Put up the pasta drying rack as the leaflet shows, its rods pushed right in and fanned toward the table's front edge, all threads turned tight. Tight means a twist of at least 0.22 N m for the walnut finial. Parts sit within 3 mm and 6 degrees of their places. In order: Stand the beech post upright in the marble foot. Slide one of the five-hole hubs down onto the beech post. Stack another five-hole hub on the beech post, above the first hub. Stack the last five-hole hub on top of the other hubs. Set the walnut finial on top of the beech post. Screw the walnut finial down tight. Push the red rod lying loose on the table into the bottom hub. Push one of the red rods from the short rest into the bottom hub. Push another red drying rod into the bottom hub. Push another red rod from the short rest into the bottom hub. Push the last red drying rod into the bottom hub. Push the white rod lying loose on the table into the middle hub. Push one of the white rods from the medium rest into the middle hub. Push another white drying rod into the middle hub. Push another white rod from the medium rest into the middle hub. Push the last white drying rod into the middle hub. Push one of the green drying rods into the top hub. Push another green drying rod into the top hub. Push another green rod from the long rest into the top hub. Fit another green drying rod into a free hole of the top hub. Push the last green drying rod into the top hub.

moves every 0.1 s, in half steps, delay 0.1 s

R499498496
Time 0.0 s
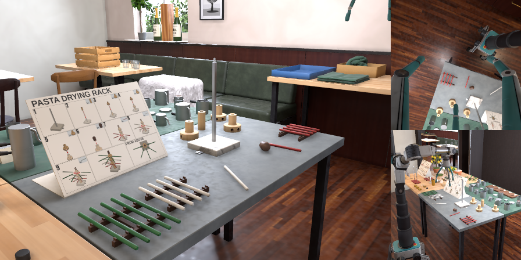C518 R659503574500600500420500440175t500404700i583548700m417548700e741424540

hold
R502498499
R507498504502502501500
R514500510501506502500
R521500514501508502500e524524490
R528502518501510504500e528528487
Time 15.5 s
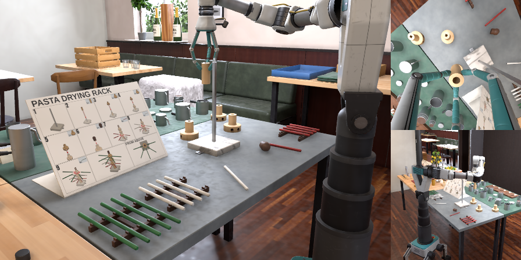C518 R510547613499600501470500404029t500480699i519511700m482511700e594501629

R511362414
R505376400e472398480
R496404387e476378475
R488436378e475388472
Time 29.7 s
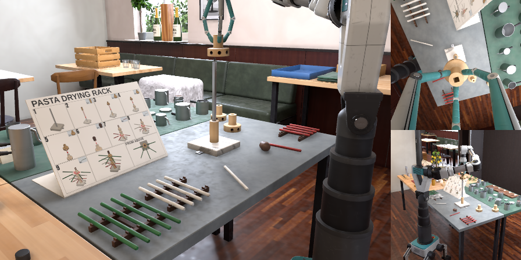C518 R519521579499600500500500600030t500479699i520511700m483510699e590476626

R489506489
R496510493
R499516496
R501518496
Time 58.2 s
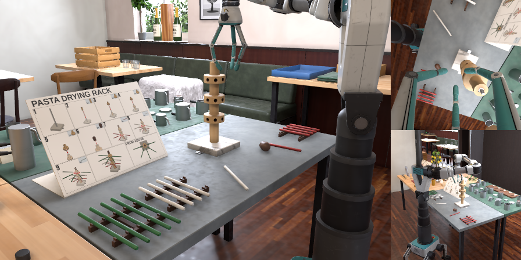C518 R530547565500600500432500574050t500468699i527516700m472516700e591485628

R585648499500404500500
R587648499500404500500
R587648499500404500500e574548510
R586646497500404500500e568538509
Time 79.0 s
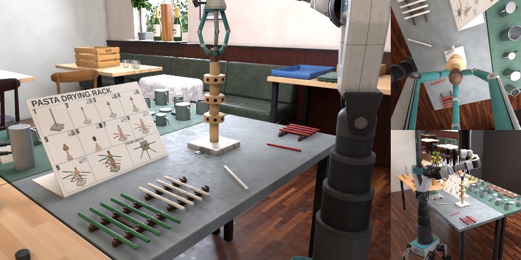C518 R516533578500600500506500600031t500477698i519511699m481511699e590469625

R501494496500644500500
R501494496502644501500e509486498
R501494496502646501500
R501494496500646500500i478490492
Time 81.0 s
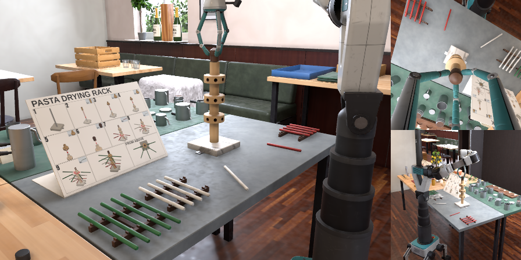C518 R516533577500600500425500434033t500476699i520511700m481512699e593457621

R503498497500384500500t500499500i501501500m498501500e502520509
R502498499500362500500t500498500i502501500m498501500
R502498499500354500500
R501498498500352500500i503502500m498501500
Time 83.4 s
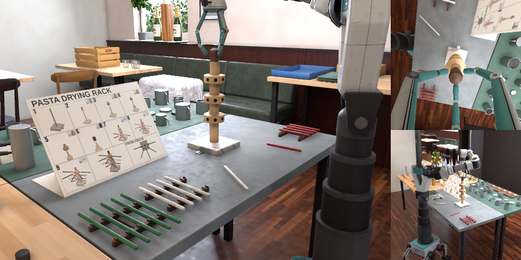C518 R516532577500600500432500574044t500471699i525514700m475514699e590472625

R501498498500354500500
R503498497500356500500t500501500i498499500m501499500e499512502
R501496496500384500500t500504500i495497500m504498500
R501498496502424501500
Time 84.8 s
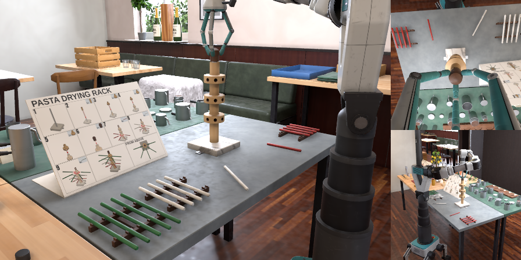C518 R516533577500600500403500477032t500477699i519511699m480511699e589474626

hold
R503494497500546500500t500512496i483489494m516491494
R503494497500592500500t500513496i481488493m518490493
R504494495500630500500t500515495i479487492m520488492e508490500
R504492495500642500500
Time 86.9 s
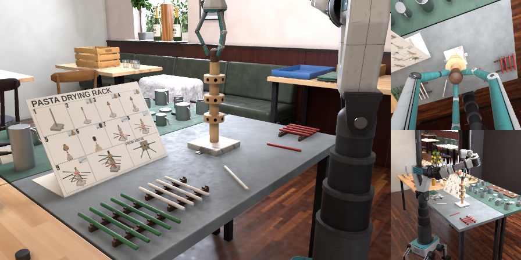C518 R516533577500600500599500488032t500477699i519511699m481511699e592465624

R503494497502648501500e507488498
R501494496500646500500
R501494496500646500500e509482496
R503494497500648500500
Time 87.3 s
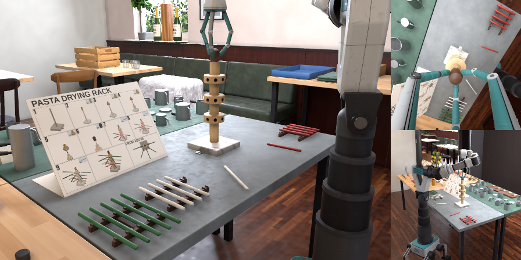C518 R516533577500600500558500419032t500477699i519511699m480511699e592463623

R503494497500648500500
R503494497502648501500e509484496
R503494497500648500500
R503494497500642500500t500507498i489494496m511494496
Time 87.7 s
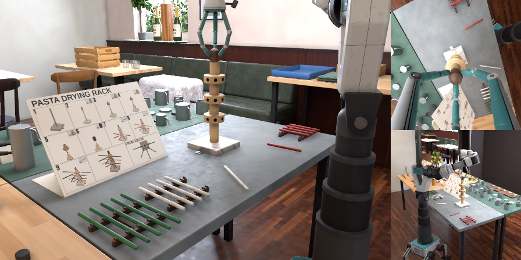C518 R516533577500600500479500402032t500477699i519512699m480511699e593460622

R503494497500608500500t500502499i496498499m504498499
R503494497500560500500t500499500i501500500m499500500
R503494497500484500500t500498500i501500500m499500500e504500501
R501494496500420500500t500498500i501501500m499500500
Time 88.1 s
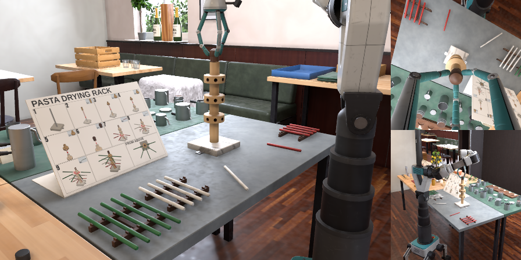C518 R517533577500600500424500435034t500476699i520512700m479513700e594457621

R501496496500378500500t500498500i502501500m499500500
R501498496500360500500t500497500i503501499m498501499
R502500499500354500500t500499500i502501500e500520508
R501498498500352500500t500499500i503502500m498501500
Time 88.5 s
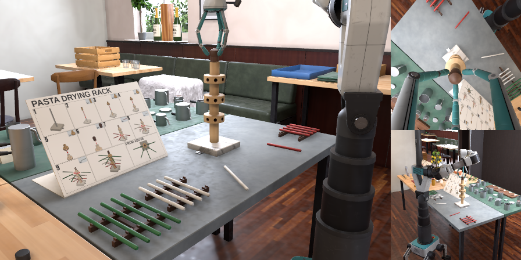C518 R517532577500600500468500405039t500473699i522513699m477513700e593459622

R501498498500352500500t500499500i502501500
R501498496500354500500t500499501
R502498499502354501500t500499501m500501500e502520509
R502498499500354500500
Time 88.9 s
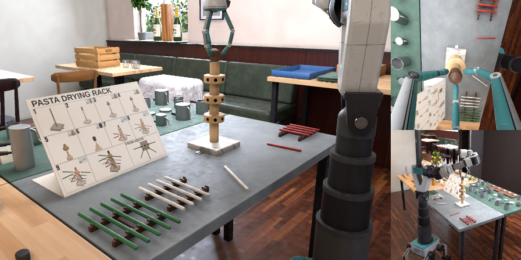C518 R517532577501600500548500412044t500472699i525515699m475514699e592462623

R503496497500352500500
R501496496500352500500e500518506
R501498496500352500500
R501498496499352502500
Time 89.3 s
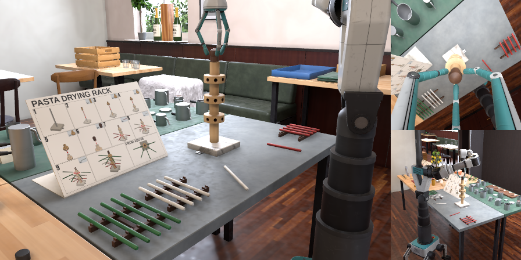C518 R517532577501600500597499476044t500471700i525514699m475515699e592465624

R503498497500352500500e502518507
R503498497500352500500
R501496498500352500500
R501498496500354500500e503514505
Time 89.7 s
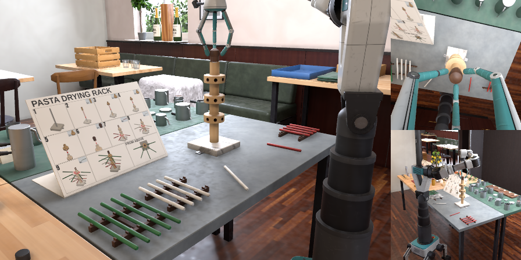C518 R517532577500600500583500556044t500471700i525514699m475515699e591467624

R501498498500354500500
R503498497500354500500
R501498496500352500500e501514504
R501498496500352500500
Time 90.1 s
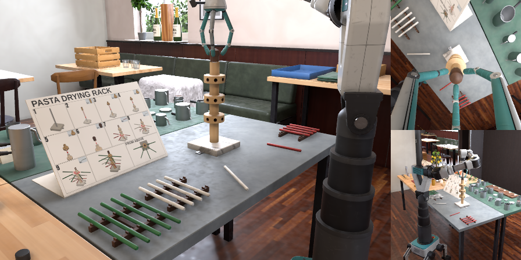C518 R517532577500600500515500599044t500471700i525514699m475515699e591469625

R501496496500352500500
R501496496500352500500
R501498498500352500500e501516504
R501498498500352500500
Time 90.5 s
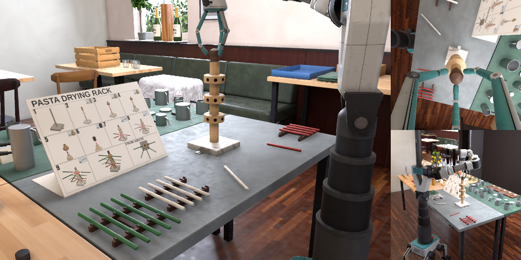C518 R517532577500600500437500578044t500471700i525514699m475515699e590471625

R502498499500354500500e503510503
R503496497500360500500t500503500i498499500m502498500
R501498496500394500500t500506500i496498500m504497500
R501498496502432501500
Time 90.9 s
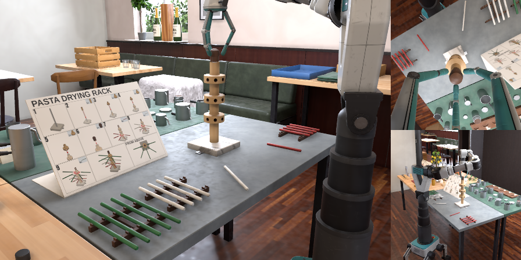C518 R517532577500600500400500507043t500472700i524514699m475514699e590473626

Rt500506500i496498500m504498500
Rt500501500i496498500m500501500
R501496496500496500500t500502499i500499500m502500500
Rt500508497i493494497m510495497
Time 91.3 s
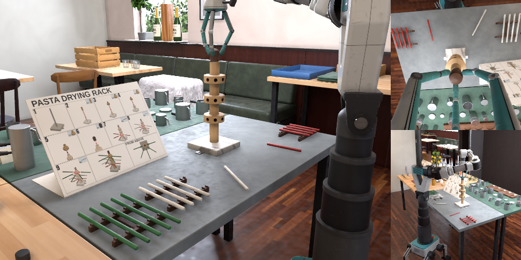C518 R517532577500600500403500477035t500477700i520513700m478512700e589474626

Rt500514496i486490495m517490494
Ri486491495m515491495
R501498496500526500500m515491495
R501498496500570500500t500513496i486492495m515490495e508496502
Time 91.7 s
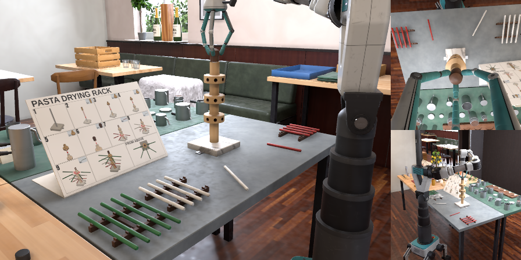C518 R516532577500600500403500477032t500478699i519512699m480512699e589474626

R501498496500610500500t500514496
R501496496500636500500i485491495m515489495
R503498497500644500500i484491495e508492500
R503498497500648500500t500514496m516488494
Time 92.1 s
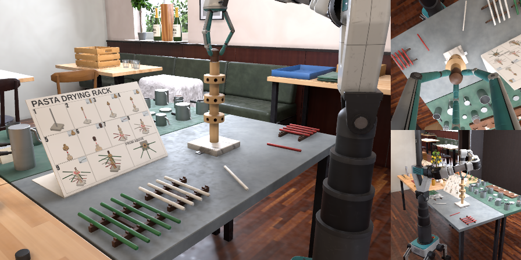C518 R516532577500600500403500525032t500478699i519512699m480512699e589473625

R503498497500648500500t500515496e511484499
R503496497500648500500i483490494m517487494
R503496497500646500500
R503498497500648500500t500516495i480488493m519485493
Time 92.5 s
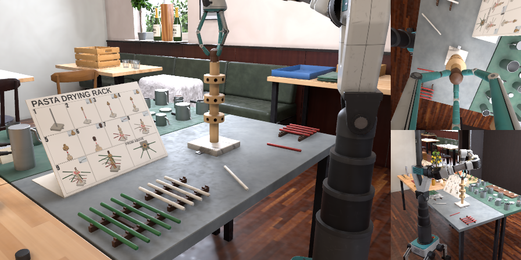C518 R516532577500600500453500588032t500479699i520512699m480512699e590470625

R503498497500648500500t500517495e508492500
R503498497500648500500
R503498497502648501500m518485493
R503498497500648500500e509488498
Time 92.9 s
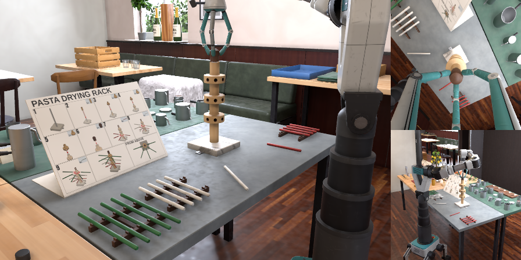C518 R516532577500600500534500594032t500478699i520512699m481512699e591469625

R503498497500648500500
R503498497500648500500
R503498497500648500500
R503498497500646500500i479490493m517485493e509486498
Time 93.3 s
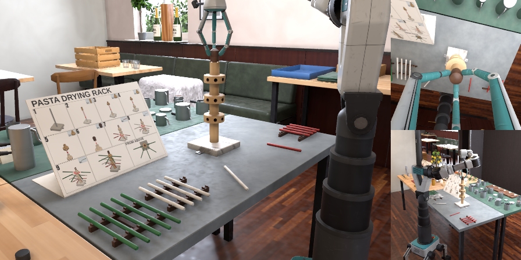C518 R516533577500600500592500539032t500478699i520511699m481512699e591467624

R503498497500646500500
R504496495500648500500
R504498495500648500500
R504498495500648500500e509488498
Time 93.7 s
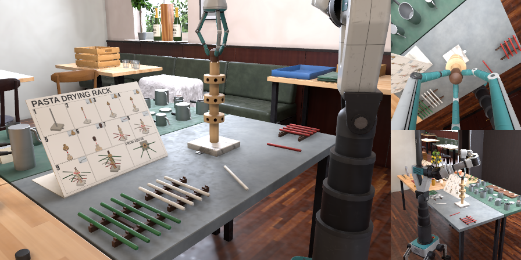C518 R516533578500600500586500449032t500478699i519512699m480511699e592464624

R504498495500648500500
R502496494500648500500
R502498494500648500500e507484496
R501498496500648500500i482489493m519486493
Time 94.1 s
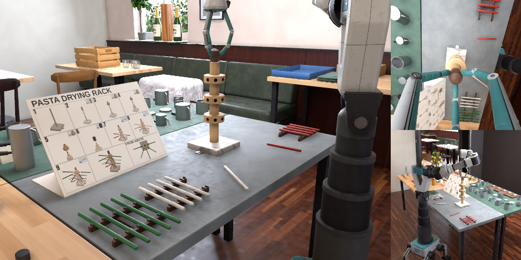C518 R517533577500600500530500405032t500478699i518512699m479510699e593462623

R501498496500648500500
R501498496500648500500e507484496
R501498496500626500500t500509498i491494497m510493497
R501498496500586500500t500499500i500500501m501500500
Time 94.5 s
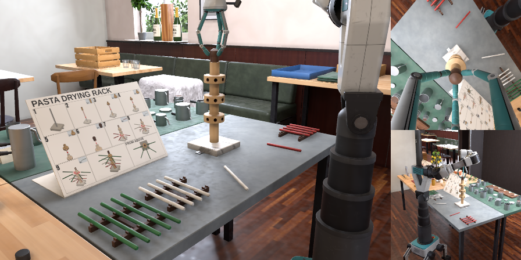C518 R517533577500600500441500419032t500478699i518512699m479511699e593458621

R501498496500522500500i501501500m499500500
R503498497500450500500t500499500i501501500m499500500
R502498499500396500500t500499500i501501500m498500500e502516507
R501498498500366500500t500498500i502501500m498501500
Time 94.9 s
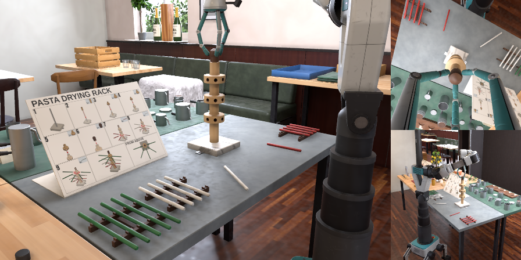C518 R517533577500600500429500430036t500476700i520513699m477511700e593457621

R501496498500356500500t500496500i503502500m497502500
R501496496500354500500i503501500m499502500
R503498497500354500500i503501500e502522509
R501498496500354500500i502500500
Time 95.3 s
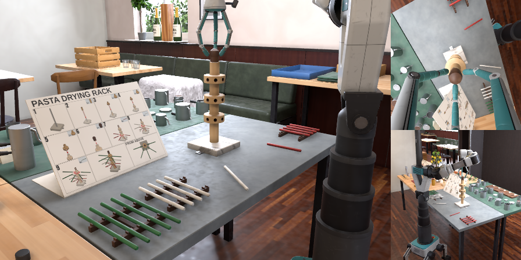C518 R517533577500600500498500400043t500472700i523514699m474513700e593461622

R503498497502352501500
R501498498502352501500e500520508
R501498498500352500500m500501500
R501498498500352500500
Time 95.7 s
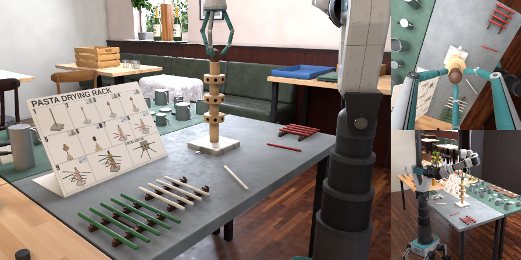C518 R517533577500600500573500431044t500471700i525514699m475514700e592463623

R503498497500352500500e502518507
R501498496500352500500
R503496497500354500500
R501496496500354500500e501514504
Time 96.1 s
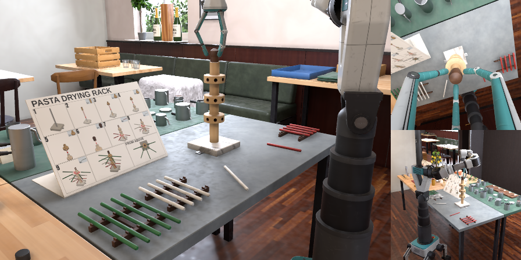C518 R517533577500600500600500507044t500471700i525514699m475515700e591466624

R501498498500354500500
R501498496500352500500
R503498497500352500500e503514505
R501498496500352500500
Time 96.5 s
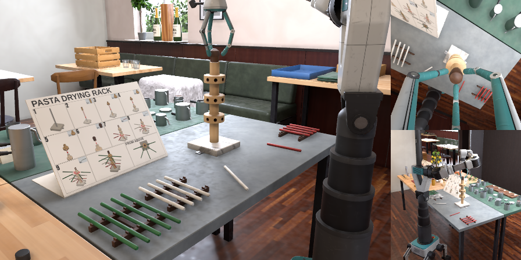C518 R517533577500600500562500578044t500471700i525514699m475515700e591468625

R502498499500352500500
R503498497500352500500
R501496498500352500500e501516504
R501498496500352500500
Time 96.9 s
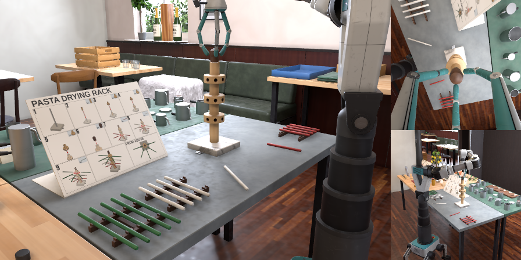C518 R517533577500600500484500599044t500471700i525514699m475515700e590470625

R501498496500354500500
R501498496500354500500e503514505
R502498499500354500500
R501496498500352500500
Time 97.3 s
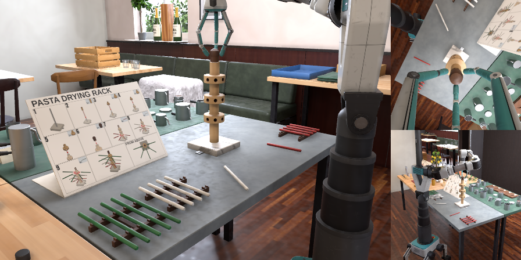C518 R517533577500600500411500546044t500471700i525514699m475515700e590473626

R501496496502374501500t500506500i496498500m505497500e501508502
R501498496502412501500
R501498496502452501500t500506500i496498500m505497500
Rt500501500i496497500m505497500
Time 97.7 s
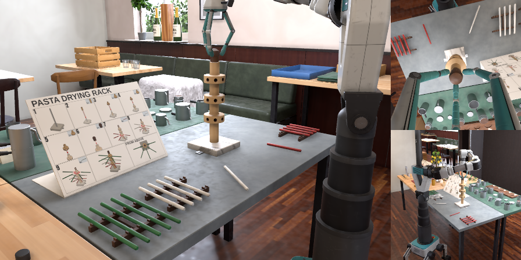C518 R516533577500600500402500482036t500476700i521513699m478512700e589474626

Rm501500499
Rt500505499i496497499m506497498
Rt500512496i489493496m513493495
Rt500514496i486492495m517491495
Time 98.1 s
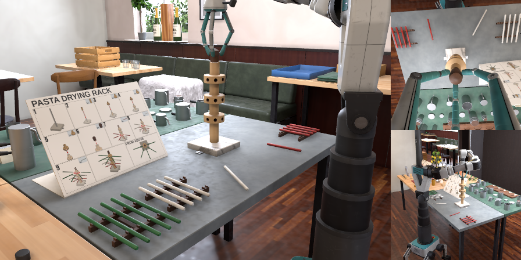C518 R517533577500600500403500477033t500478699i520512699m479511699e589474626

hold
R501496496
hold
R499496496
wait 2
R499496496500546500500t500516495i482489493m520489493
R499496496500592500500t500524492i472484488m530483488
R499496496500630500500t500531488i464480483m537478482e504492499
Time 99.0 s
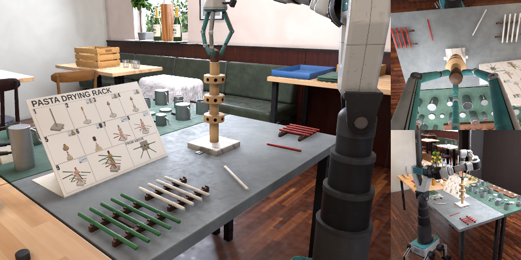C518 R516533577500600500402500481032t500478699i520511699m480511699e589474626

R501496496500642500500i463481483
R501494496500646500500
R501494496499648502500e510492501
R501494498499648502500t500526491i467483486m533479485
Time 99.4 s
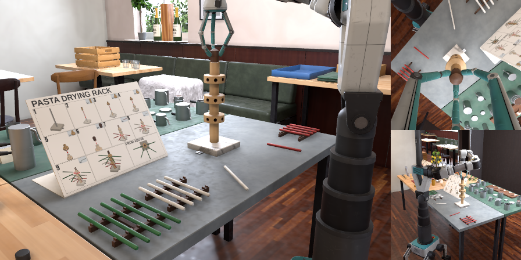C518 R516533577500600500415500553030t500479699i519511699m481512699e589472625

R501494496500648500500t500522493i472486489m528482489e511484499
R501494496500648500500t500521493i474487489m526483489
R501494496500648500500
R503494497500646500500
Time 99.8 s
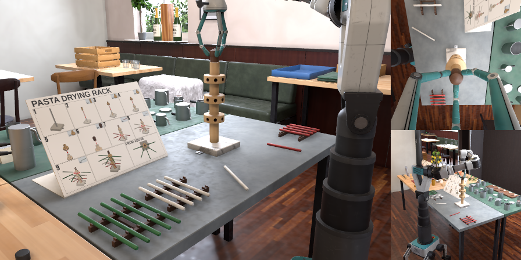C518 R516533577500600500482500598031t500479699i519511699m480512699e590470625

R503494497500646500500e510490501
R503494497500648500500
R503494497502648501500
R503496497502648501500t500522493i471486488m527481488e509486498
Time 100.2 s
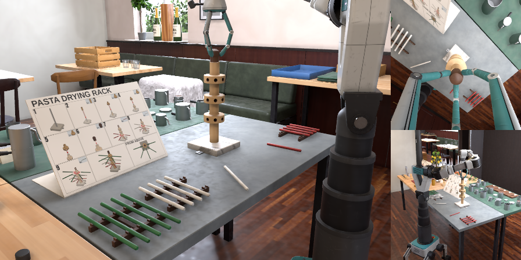C518 R516533577500600500560500580031t500479699i520511699m481512699e591468624

R503496497502642501500t500525491i467484486m531479486
R503494497500622500500t500528490i463482484m534477484
R504494495500596500500t500525491i467484486m531479486
R504494495500578500500t500528490i464482484m534477484
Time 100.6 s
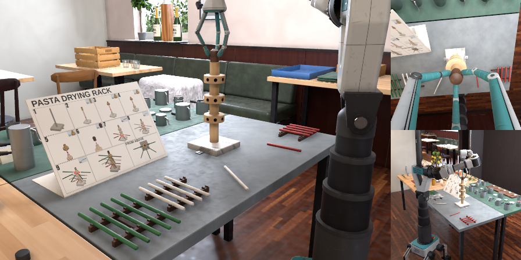C518 R516533577500600500599500513031t500479699i519511699m481511699e591466624

R504494495502568501500t500529489i462482482m536476482
R504494495502566501500
R504494495500562500500e508492500
R504494495499550502500
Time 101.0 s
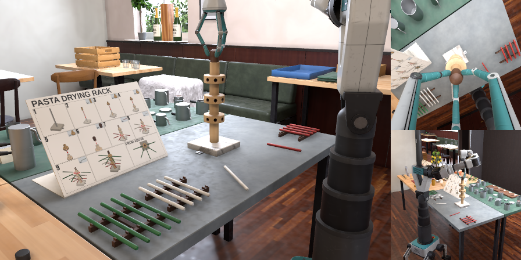C518 R516533578500600500596500471030t500479699i519511699m481511699e591465624

R504494495500538500500
R504494495502528501500
R501496496500492500500
Ri461483482m535475482
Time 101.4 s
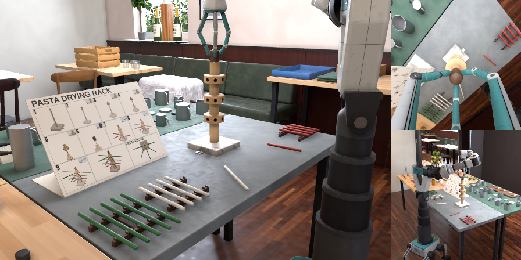C518 R516533578500600500585500448030t500479699i519510699m481511699e592464623

hold
hold
R502496494
R502496494500502500500
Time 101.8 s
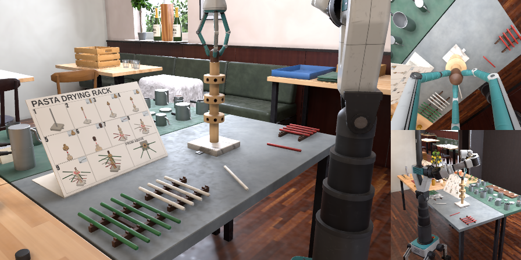C518 R516533578500600500589500454030t500479699i518512698m480510699e592464624

R502496494500510500500
R502496494500518500500
R502496494502524501500
R502496494502526501500
